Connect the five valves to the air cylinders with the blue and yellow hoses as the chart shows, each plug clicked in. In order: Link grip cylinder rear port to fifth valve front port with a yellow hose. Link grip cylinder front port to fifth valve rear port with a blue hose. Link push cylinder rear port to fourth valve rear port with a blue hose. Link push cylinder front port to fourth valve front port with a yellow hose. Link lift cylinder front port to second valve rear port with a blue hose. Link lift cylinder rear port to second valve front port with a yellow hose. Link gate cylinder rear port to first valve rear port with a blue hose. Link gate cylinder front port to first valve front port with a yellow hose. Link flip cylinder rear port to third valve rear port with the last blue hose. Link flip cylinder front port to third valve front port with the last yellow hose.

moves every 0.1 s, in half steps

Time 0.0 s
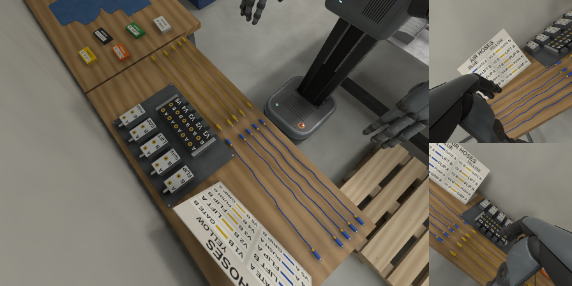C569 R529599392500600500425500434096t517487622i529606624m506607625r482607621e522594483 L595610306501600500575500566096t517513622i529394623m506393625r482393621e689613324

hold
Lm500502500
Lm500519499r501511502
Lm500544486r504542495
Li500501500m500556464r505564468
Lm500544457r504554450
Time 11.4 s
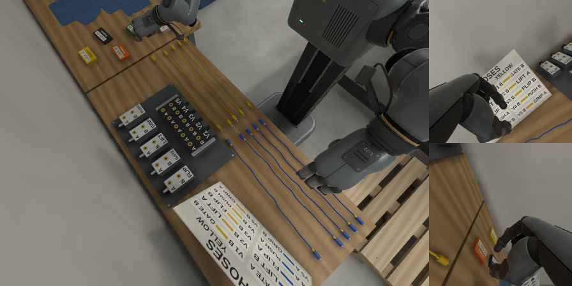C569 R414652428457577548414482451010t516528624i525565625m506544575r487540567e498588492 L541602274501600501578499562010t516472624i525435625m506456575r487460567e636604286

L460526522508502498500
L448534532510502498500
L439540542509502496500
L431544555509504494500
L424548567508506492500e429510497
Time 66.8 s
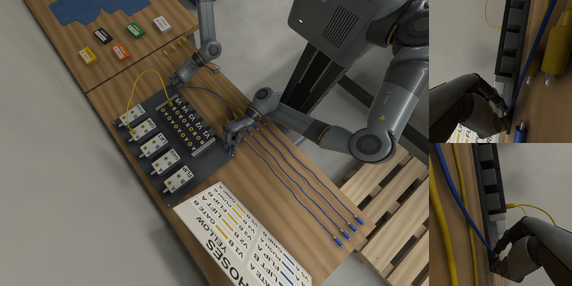C569 R442681389425566504465465413000t516535623i525559625m506544574r487540566e484594472 L504681313486566426593535514000t516466624i524442625m506456574r487460566e596628294

Rt502514495i499486494 Lt503478491i498521489
R503490503i499486495m500500497r500500497 L500492500i498520491m500500497r500500497
R506474507t504513496i499486495m500500497r500500497 L500476500i498520491m500500497r500500497
R513460511497502497500m500500497 L502462500504498501500t506480493m500500497
R526454520492506492500t504514496i499486494m500500497r500500497 L506456499512494505500i498521490m500500497r500500497
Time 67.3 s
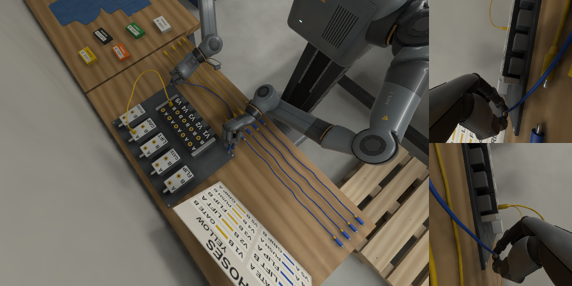C569 R444675391426567504463464414000t515536623i524558625m506544569r487541561e486591475 L504676313486568428592535515000t513464623i524443625m506456569r487460562e596626293

R536458530484512485500 L508458498517490510500
R540468535481516480500m500500497r500500497 L510464499524488513500t507481493m500500497r500500497e518490489
R531480531478518479500t504516494i499484493m500500497 L508470500526486512500
R514488523478518479500t505518493i499482492m500500497r500501498 L501474504528486513500
R491496513478518479500t505519493m500500497 L494480510528486513500t508481493m500500497r500499498
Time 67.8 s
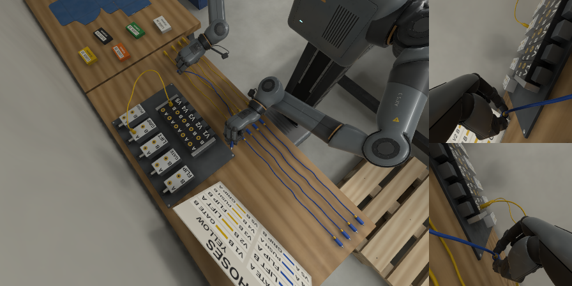C569 R452669398440580500444458429000t515537623i524558624m506544565r487541558e493585486 L505668314485581443585540535000t513464623i524443625m506456566r487460558e601625291

R468500502476518479500i498481492m500501498r500501499 L487482516526486512500
R444506491476518477500r500501499e491492488 L481484523526486512500
R425510482478518477500 L476486529526488512500m500499499r500498499
R413514475478516479500 L472488530526488512500
R408516472478516479500 L469488531526486512500
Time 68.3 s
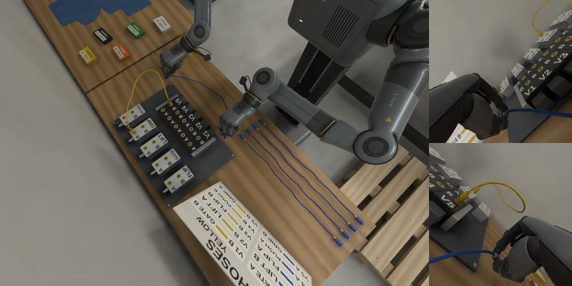C569 R435672394457590490425458448000t515537623i524558625m506545563r487542557e491585482 L499664322481591462575538554000t514464623i524443625m506455563r486457556e597630295

R409512474478518479500 L469488533526486514500e470518520
R415508474476518479500 L471488534526486514500
R428502477476518479500e482508469 L475488531526486514500
R444494481476518479500 L478488528528486513500t508480493
R461484485476518479500 L482488525528488513500
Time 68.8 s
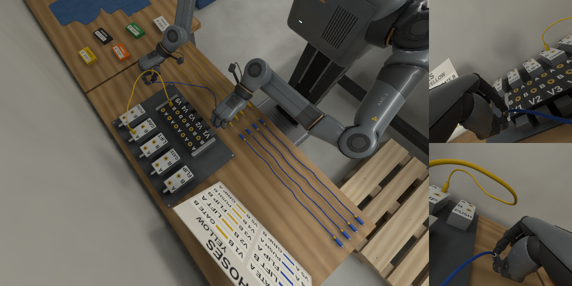C569 R416673387473593476411466471000t515537623i524558625m506545563r487542557e485588474 L491661331473595483562530572000t515464623i524443625m506455563r486457556e591635301

R479478491478518479500 L485488522528486513500
R497468495478518479500 L487488524528486513500e496516517
R514462499478518479500 L491488521529486515500e500516516
R525458502478518479500 L492486518531484515500e502520516
R530458505478518479500 L492488518531484515500
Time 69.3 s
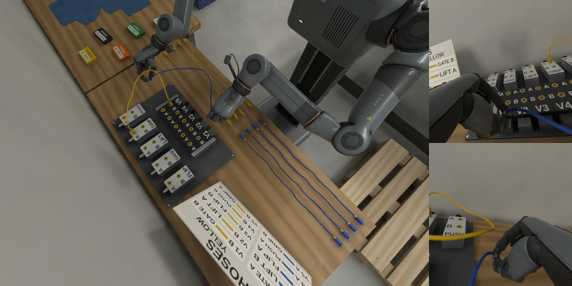C569 R418664386486590460402482492000t515537623i524558625m506545564r487542557e487584476 L488658337461592505548516586000t516465623i524443625m506455563r486457556e590640306

R534460506478518477500t507518493i499481491r500501500 L490484519529486515500
R537462507478518477500 L488484519528486513500
R540462511476516479500 L487482522530484513500
R543464514476516479500 L485482520530484513500
R543470516478516479500 L485482520526486514500e493514520
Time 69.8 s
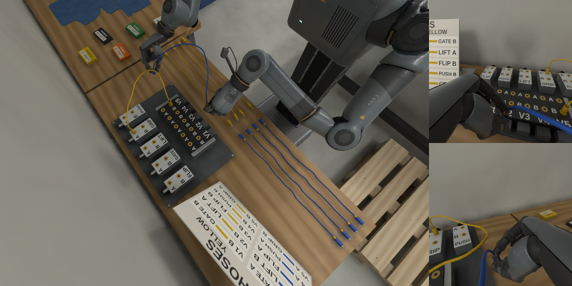C569 R429653388496581442401502510000t516536623i524558624m506545563r486543557e494579485 L484653344448583523535496594000t516465623i524443625m506455563r486457556e589646312

R540472512481514480500 L486482518524488513500
R534476510485512483500 L487484516521490511500
R527482508489510488500 L490488511517492508500t508479492i498522490
R518488506492506492500 L494492508510494506500
hold
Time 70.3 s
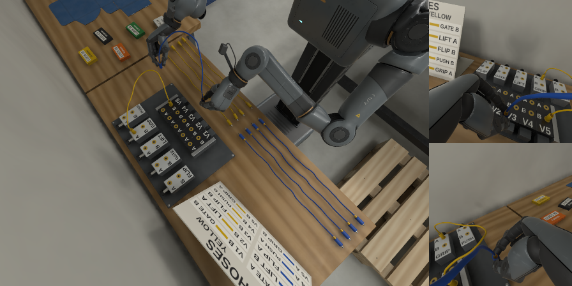C569 R436648390500574433403516518000t516536623i524558624m506545563r486543557e501576492 L481650347440574530528485595000t517465623i524443625m506455563r486457556e588649316

R502498500
hold
L500500500
hold
hold
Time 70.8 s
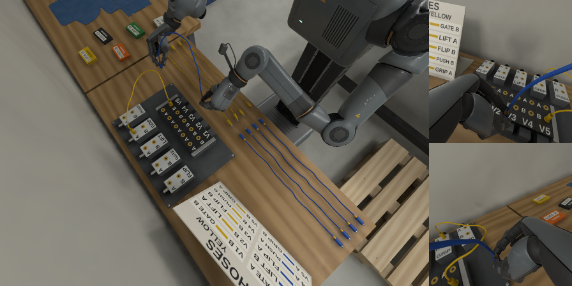C569 R437648390500574433403516518000t516536623i524558624m506545564r486543557e501576492 L481650347440574530528485595000t518465623i524443625m506455563r486457556e588649317

hold
L500500500502500500500t505479492
hold
hold
hold
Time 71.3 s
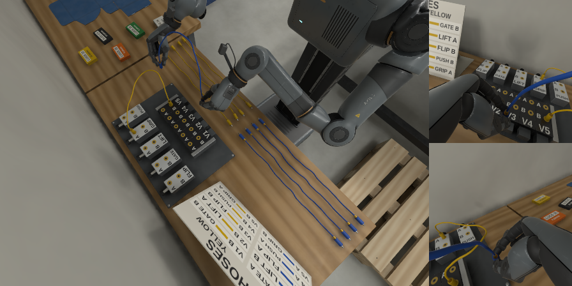C569 R437648390500574433403516518000t516536623i524558624m506545563r486543557e501576492 L481650347440574531528484595000t518465623i524443625m506455563r486457556e588649317

Re499510504
hold
hold
R500498500e501510504
Re501512506
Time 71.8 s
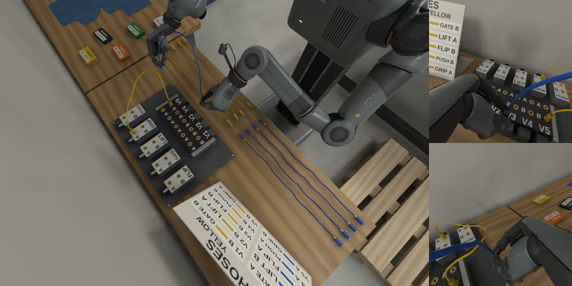C569 R437648390500575433403516517000t516536623i524558624m506545564r486543557e501578492 L481650347440574530528484595000t518465623i524443625m506455563r486457556e588649317

hold
Re501508504
hold
R500502502500502500500e501514506
Re501516506 Lt504479492
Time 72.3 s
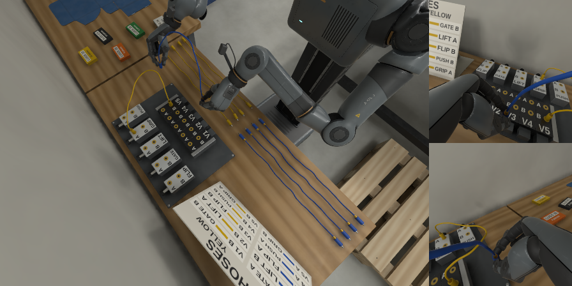C569 R437648390500574433403516518000t516536623i524558624m506545563r486543557e501581494 L481650347440574531528484595000t518465623i524443625m506455563r486457556e588649317

Re501518506
Re501518506
Re502524508
Re502530508
Re505540513
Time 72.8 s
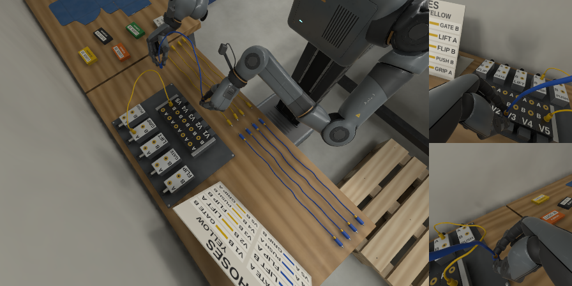C569 R437648390500574433403516518000t516536623i524558624m506545563r486543557e502587496 L481650347440574530528484595000t517465623i524443625m506455563r486457556e588649317

Re505554511
R500500502e508566515
R499498502e511582512
Re512590505
Re510574499
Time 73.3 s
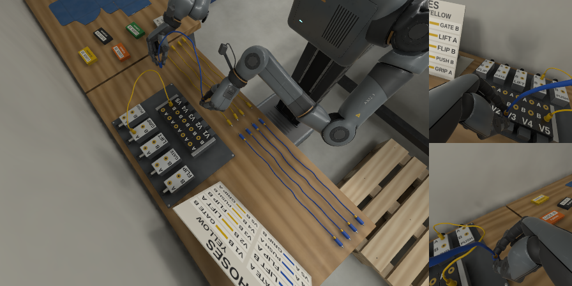C569 R437648390500574433403516517000t516536623i524558624m506545563r486543557e504605499 L481650347440574530528484595000t517465623i524443625m506455563r486457556e588649317

hold
R500500500500502500500
hold
hold
R485494481500494498500 L501498498
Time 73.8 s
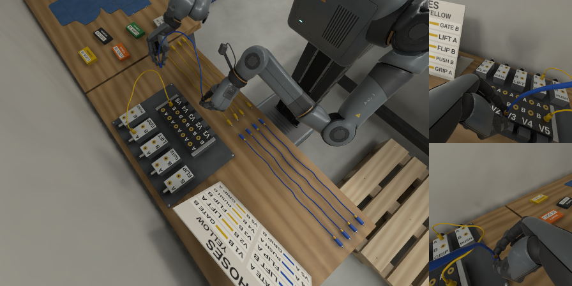C569 R436648390500574433403516518000t516536623i524558624m506545563r486543557e505610498 L481650347440574530528484595000t517465623i524443625m506455563r486457556e588649317

R468488463501488496500 L505498495
R451484446502484493500 L506498490
R441482439502482493500t507519493 L505498488
R433478430502478491500t503519493 L505498488
R431478425502474491500 L506498490
